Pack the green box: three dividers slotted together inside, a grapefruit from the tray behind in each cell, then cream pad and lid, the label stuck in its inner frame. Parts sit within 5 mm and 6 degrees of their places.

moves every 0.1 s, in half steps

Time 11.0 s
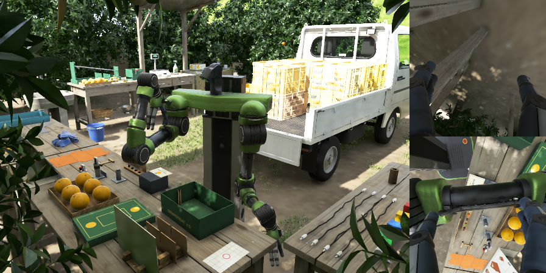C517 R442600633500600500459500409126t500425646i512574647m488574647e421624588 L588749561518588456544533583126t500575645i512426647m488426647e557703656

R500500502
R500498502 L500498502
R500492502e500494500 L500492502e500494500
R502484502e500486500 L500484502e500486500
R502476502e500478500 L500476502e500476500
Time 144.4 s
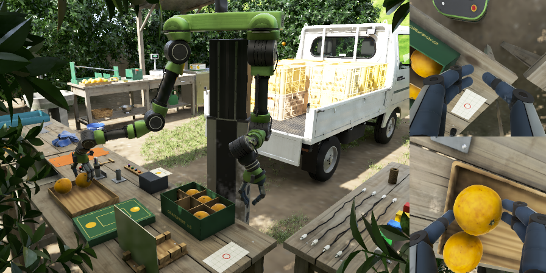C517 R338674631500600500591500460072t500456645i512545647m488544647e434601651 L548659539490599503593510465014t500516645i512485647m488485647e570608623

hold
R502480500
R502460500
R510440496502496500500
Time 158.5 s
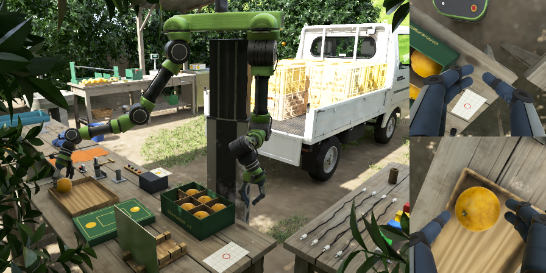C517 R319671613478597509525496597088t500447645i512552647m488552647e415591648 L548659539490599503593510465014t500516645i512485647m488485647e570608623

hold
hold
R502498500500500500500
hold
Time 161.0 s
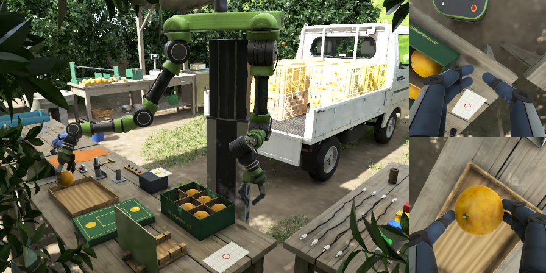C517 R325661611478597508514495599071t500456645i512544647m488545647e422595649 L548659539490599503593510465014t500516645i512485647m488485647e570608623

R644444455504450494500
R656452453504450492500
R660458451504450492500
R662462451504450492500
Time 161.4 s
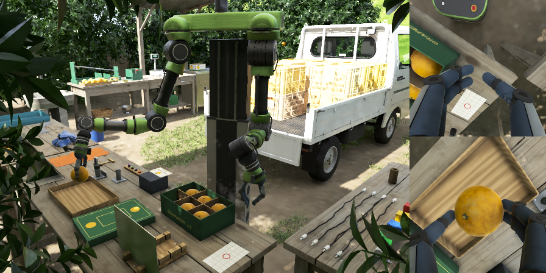C517 R346654604479598505489493599071t500456645i512544647m488545647e438602651 L548659539490599503593510465014t500516645i512485647m488485647e570608623

R662466449504450492500
R662470449504450492500
R664472449504452492500
R664474449504452494500
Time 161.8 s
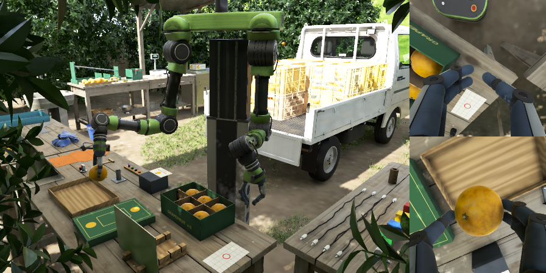C517 R372648596482598502461491592071t500456645i512544647m488545647e451606653 L548659539490599503593510465014t500516645i512485647m488485647e570608623

R664476449504452494500
R664478449504452492500
R664482449504452492500
R664484447504452492500
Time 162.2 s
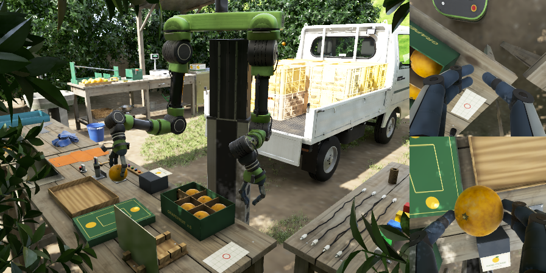C517 R402644587485599500435490576071t500456645i512544647m488545647e461607657 L548659539490599503593510465014t500516645i512485647m488485647e570608623

R664486449504452492500
R664488447504450492500
R664490449504450492500
R664494447504450490500
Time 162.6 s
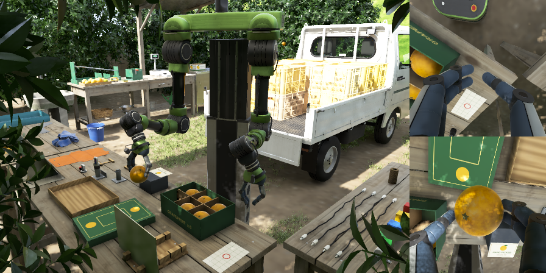C517 R429642578489599499417491555071t500456645i512544647m488545647e465608659 L548659539490599503593510465014t500516645i512485647m488485647e570608623

R666498449504448490500
R662504449504448490500
R654512451504448492500
R630520459504452492500
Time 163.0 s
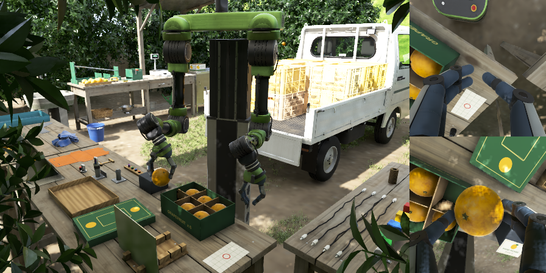C517 R455643570493600499404493528071t500456645i512544647m488545647e465608656 L548659539490599504593510465014t500516645i512485647m488485647e570608623

R596530472504458492500
R560528482502470494500
hold
R512506498
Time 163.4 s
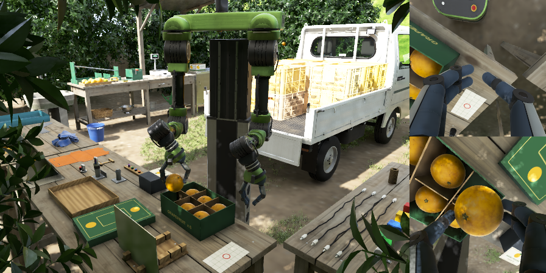C517 R467647566496600500401496509071t500456645i512544647m488545647e465607651 L548659539490599504593510465014t500516645i512485647m488485647e570608623

R504500500500498498500
R502498502
hold
R500500502
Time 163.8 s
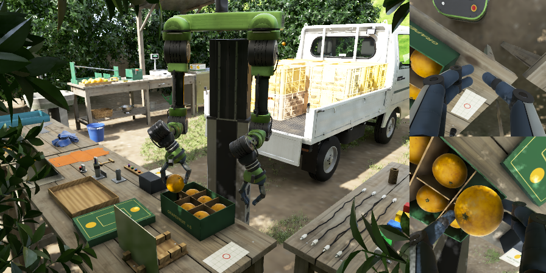C517 R468648566497600500400497508071t500456645i512544647m488545647e465607651 L548659539490599504593510465014t500516645i512485647m488485647e570608623

R504516504500496500500
R508534508500494500500
R508554508500494500500
R504562506
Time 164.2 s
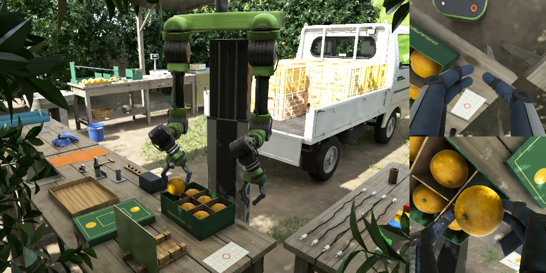C517 R469653566497600501400497505071t500456645i512544647m488545647e466607652 L548659539490599504593510465014t500516645i512485647m488485647e570608623

R502564504
R500560502
R500548502
R500534502
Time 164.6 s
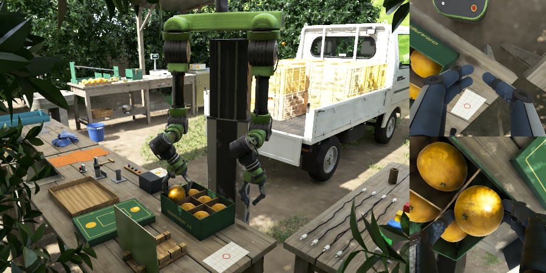C517 R469663567497600501400497505071t500456645i512544647m488545647e466607653 L548659539490599504593510465014t500516645i512485647m488485647e570608623

R500518502
hold
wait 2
Rt500512499i500491499m500489499
R502500502t500504500i500497500m500496500
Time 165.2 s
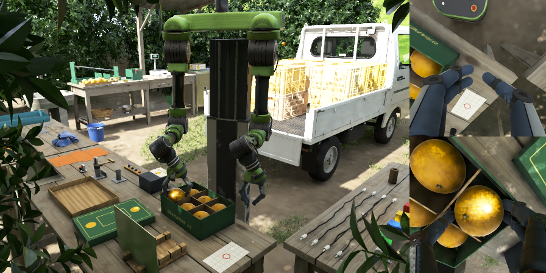C517 R469666567497600500400497505071t500456645i512544647m488545647e466607653 L548659539490599504593510465014t500516645i512485647m488485647e570608623

Rt500499500i500501500m500501500
Rt500498500i500502500m500502500
R500496504
R500480504
R500464504
R502452504t500498500
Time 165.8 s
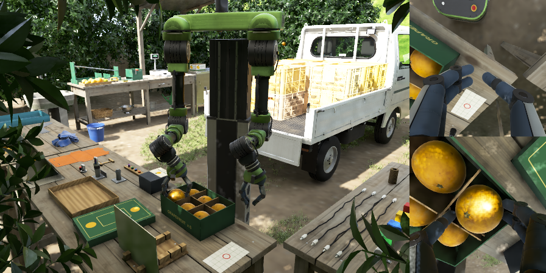C517 R469664566497600500400497505075t500455645i512546647m488547647e466607653 L548659539490599504593510465014t500516645i512485647m488485647e570608623

R502454504t500497500i500499500m500499500
R500468502t500498500
hold
hold
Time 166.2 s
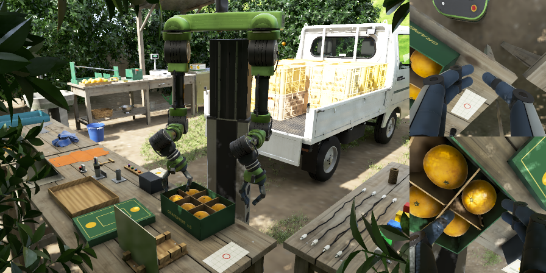C517 R469658567497600500400497505076t500453645i512546647m488547647e466607653 L548659539490599503593510465014t500516645i512485647m488485647e570608623

Rt500500501
hold
Rt500501500
R500498502498498500500t500502500i500498500m500498500 L500498502
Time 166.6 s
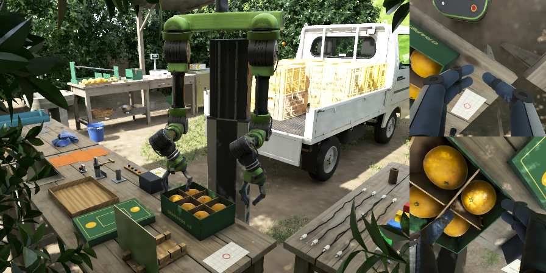C517 R469658567497600500400497505076t500453646i512546647m488546647e466607653 L548659539490599504593510465014t500516645i512485647m488485647e570608623

R494488488492494502500t500510500i500490500m500490500 L494482488496500502500
R486474470482486504500t500512500i500489500m500489500 L486460468490500504500
R478460450468476506500t500512500i500488500m500488500 L476434444480500508500
R474452440454466510500t500512500i500488500m500488500 L470416428472500510500
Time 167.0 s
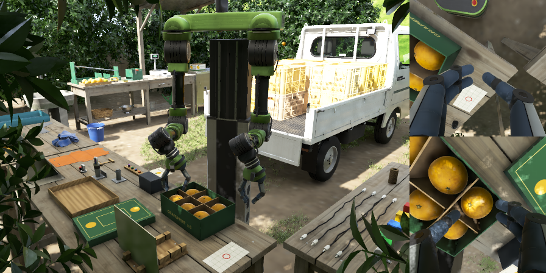C517 R468655564496600494400496500058t500462646i512537647m488538647e465607652 L547655536489599500593511464014t500516645i512485647m488485647e569608620

R472448438446458512500t500512500i500488500m500488500 L470416428474500510500
R472450442442454516500t500504499i500497499m500497499 L474428440480500508500
R474454446440452520500t500502500i500497500m500498500 L484452462488500506500
R476458450440452522500t500503499i500497499m500497499
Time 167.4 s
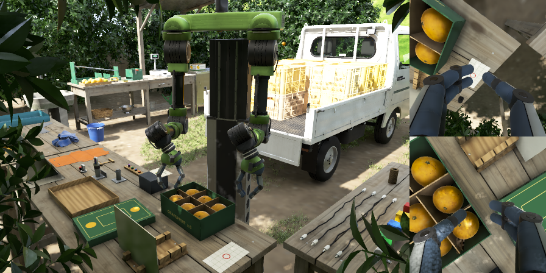C517 R463646551494591460404484477037t500473645i512527647m488528647e465607653 L542642523483598487592511463014t500516645i512485647m488485647e567608614

R476462454442452524500t500510498i500492499m500492499
R478464456444452526500t500501500i500499500m500499500
R480466458444452528500t500504499i500496499m500496499
R480468458444452530500t500497501i500501500m500500501
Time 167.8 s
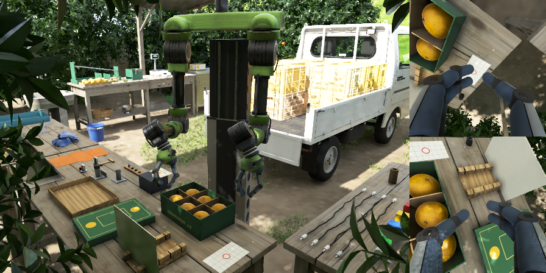C517 R459640543498573431417460461028t500478645i512522646m488523646e466608657 L542641522483597486592511463014t500516645i512485647m488485647e566608614

R480470460446450534500
R480470460448450536500
R480470460448452538500
R480470460450452538500
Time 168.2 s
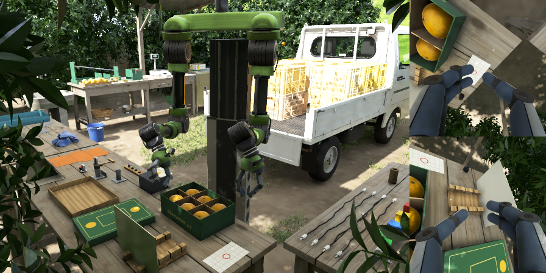C517 R456635535508549413439434457030t500476645i512522646m488523647e466608658 L542641522483597486592511463014t500516645i512485647m488485647e566608614

R480472462452452540500
R480472462452452544500
R480472462454454546500
R480472462456454548500
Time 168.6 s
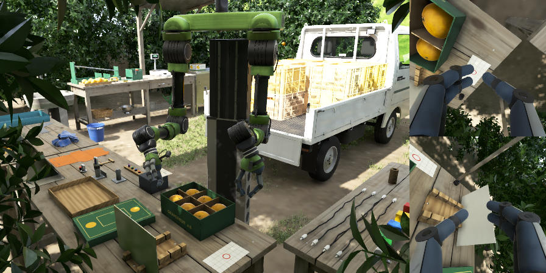C517 R453630528524528407469411465030t500476645i512523646m488523647e464607654 L542641522483597486592511463014t500516645i512485647m488485647e566608614

R480470460458454548500 L500498502
R482472460460454550500
R480470460460456552500
R482468460462456554500
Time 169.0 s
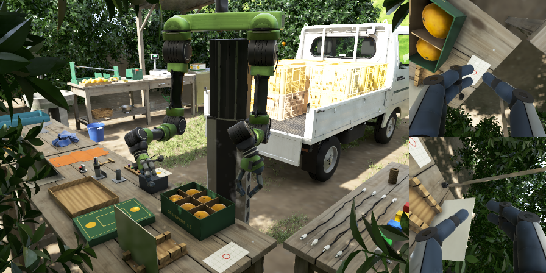C517 R450625521543515411502401484030t500476645i512523646m488523647e460606647 L541641522483597486592511463014t500516645i512485647m488485647e566608614

R480468460464458556500
R480468460466458558500
R480468458466458558500
R480466458468458560500
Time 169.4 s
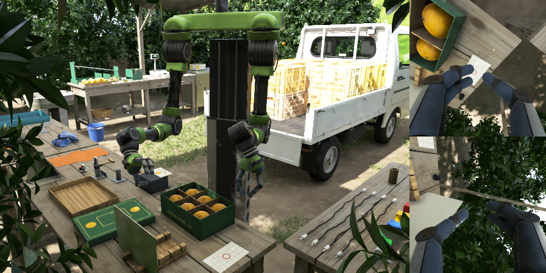C517 R447620514559514421535407509030t500476645i512523646m488523647e456604638 L541641522483597486592511463014t500516645i512485647m488485647e566608614

R480464456470460562500
R480462456472462564500
R482462454474462564500
R482460452474464566500
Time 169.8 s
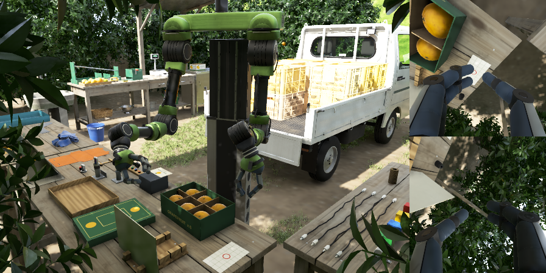C517 R444614507569525432560428534030t500476645i512523646m488523647e451600628 L541641522483597486592511463014t500516645i512485647m488485647e566608614

R480458450476464566500
R480456448478466568500
R478452446480468568500
R478450442482468570500
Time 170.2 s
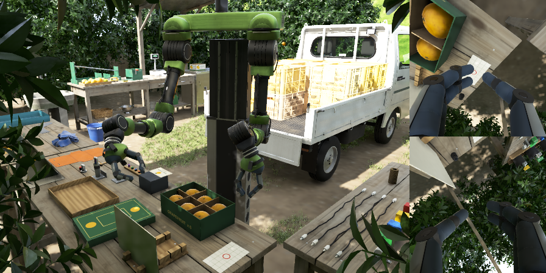C517 R440608498569544442572459556030t500476645i512523646m488523647e448594618 L541641522483597486592511463014t500516645i512485647m488485647e567608614

R476446438484470568500
R476444434486472564500
R476448438488478554500
R480456448490484542500
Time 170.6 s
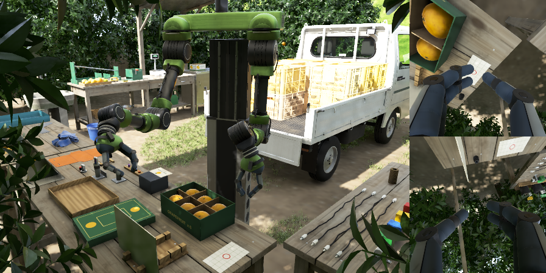C517 R436600487558563449571492570030t500476645i512523646m488523647e446586606 L541641522483597486592511463014t500516645i512485647m488485647e567608614

R486470466494492526500
hold
hold
hold
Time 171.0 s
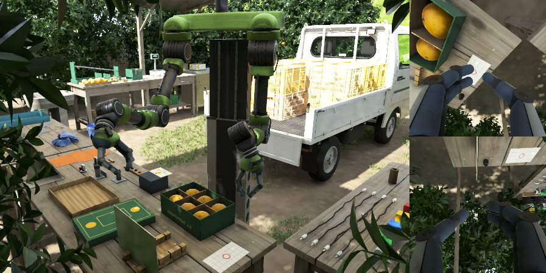C517 R434597483553568449568501573030t500476645i512523646m488523647e445583602 L541641522483597486592511463014t500516645i512485647m488485647e567608614

hold
R500498502
hold
R500504502 L500504502
R500516502e498514498 L500516502e498518498
R500532504e498532498 L500534502e498536498
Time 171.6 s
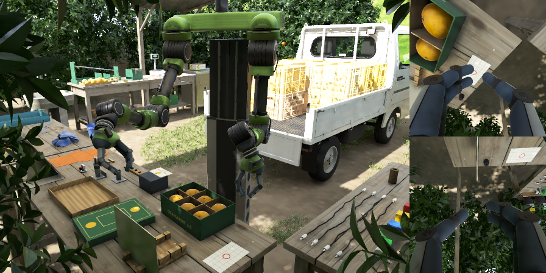C517 R434597482553568449569501573030t500476645i512523646m488523647e445583602 L541642522483597486592511463014t500516645i512485647m488485647e567608614

R502550504e498548498 L500550502e498550498
R500562502e500554500 L500562502e500554500
R502562502e500552498 L500562502e500554500
R500556502e500552498 L500558502e500554500
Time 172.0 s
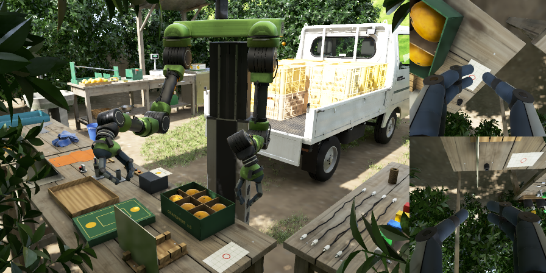C517 R434607482553568449569501573030t500476645i512523646m488523647e445592602 L541651522483597486592511463014t500516645i512485647m488485647e567617615

R502554502e500552498 L500554502e500554498
R500552502e498552498 L502552502e498554498
R500552502e498552496 L502552502e498554496
R500550502e498552496 L502552502e498554496
